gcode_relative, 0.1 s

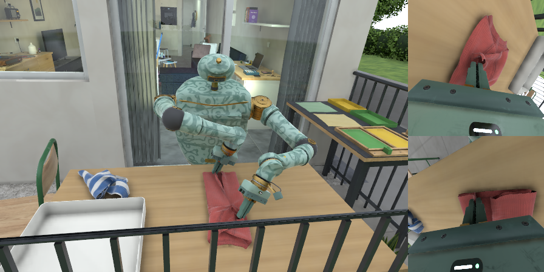R 337 8 808, -8 -37 -93, -4 93 -37, 3. L 633 78 816, 32 -48 -82, 24 -79 56, 3. Base. Camera 1322 -114 1461, -90 6 -43, 4 100 4

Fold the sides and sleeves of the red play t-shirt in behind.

T1 G91 G1 X0.2 Y0.3 Z0.4 A0.0 B0.0 C0.0 S13.3
T2 G91 G1 X-0.2 Y0.5 Z0.0 A-0.1 B-0.2 C0.0 S13.1
